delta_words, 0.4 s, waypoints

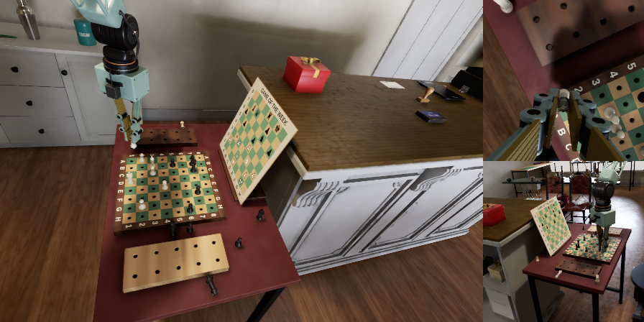R -284 552 692, 1 100 1, 96 0 -27, 14. Base. Camera 662, 12 65 75, 98 -19 0

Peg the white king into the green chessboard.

R right 52 up 21 near 133 tipnear 1 cw 16 close 5 B500500500
